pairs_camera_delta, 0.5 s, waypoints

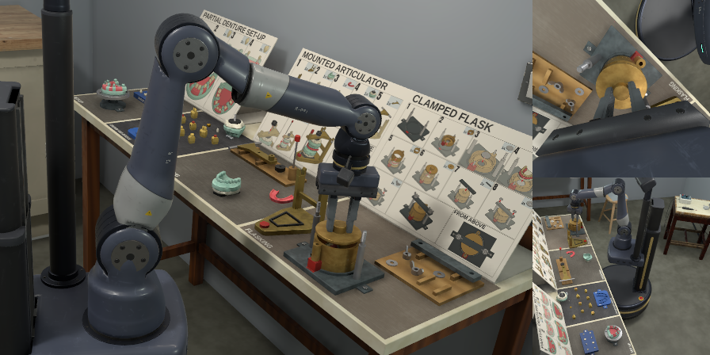R 143 93 1295, -10 91 40, -99 -7 -10, 27. Base. Camera 690, 10 -91 -41

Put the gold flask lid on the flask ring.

position x=-1 y=+9 z=+3 rotation rx=-0.1 ry=-0.2 rz=+0.5 grip=-26 | base forward=+0 left=+0 turn_left=+0.0
